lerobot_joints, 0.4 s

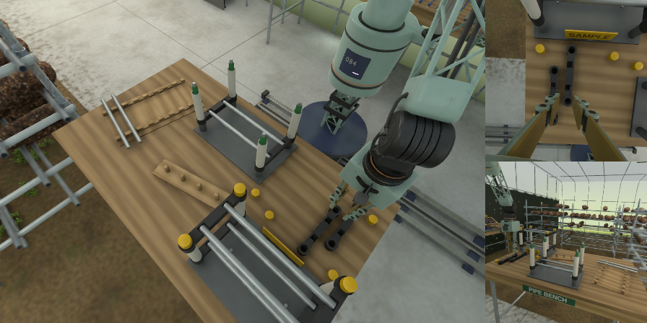R joints -23 52 84 -1 45 -152, 851 346 102, -1 -1 -100, -9 -100 1, 35. Torso joints 150. Camera 1248 312 777, -39 -36 -85, -69 72 1
{"j1.pos": -23.0, "j2.pos": 51.6, "j3.pos": 84.3, "j4.pos": -0.6, "j5.pos": 45.1, "j6.pos": -151.7, "grip.pos": 20, "t1.pos": 150.2}

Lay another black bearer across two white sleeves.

{"j1.pos": -24.9, "j2.pos": 54.5, "j3.pos": 81.3, "j4.pos": 0.4, "j5.pos": 44.3, "j6.pos": -155.4, "grip.pos": 20, "t1.pos": 150.3}
